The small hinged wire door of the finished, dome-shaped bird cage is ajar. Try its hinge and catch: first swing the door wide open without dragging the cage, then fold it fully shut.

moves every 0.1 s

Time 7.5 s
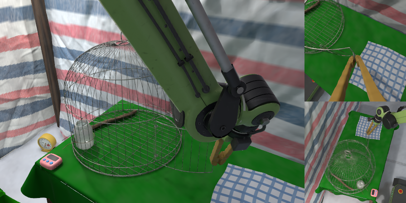C530 R543626389494591540599500516000e461466334

R487499474500518500500
R486499474500518501500
R484499476499518501500
R483499477499518501500
R482499479500518500500
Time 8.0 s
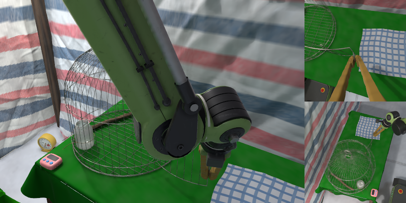C530 R535626375509591540598500479000e457459328

R480499480500518500500
R478499481500518500500
R478499483500517501500
R479499485500516501500
R481499488499514501500
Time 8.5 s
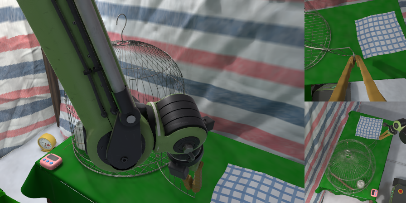C530 R524626366521591536586500449000e452453326

R486499491499510500500
R492499495500506500500
R496499497
hold
hold
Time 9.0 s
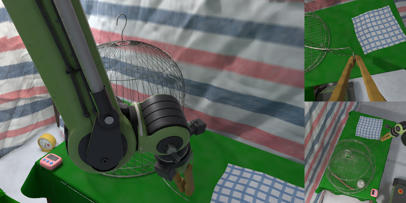C530 R520626364523591534582500443000e451452326

hold
R503499501500497500500
R508499503500494500500
R516499508500488500500
R522499512500484500500
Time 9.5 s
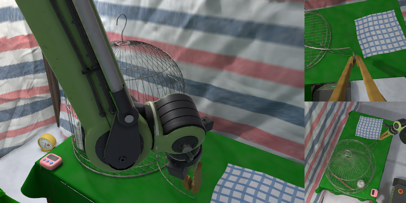C530 R524626366520591536587500451000e452453326

R523499515500481500500
R523499517500481499500
R522500519500481499500
R520500520501481500500
R518499521501481500500
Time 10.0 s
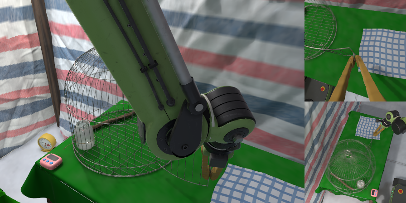C530 R537626377504591540599501488000e457459328

R517499522500481499500
R515500524500481499500
R513500525501482500500
R511500526501482500500
R510500526500481499500
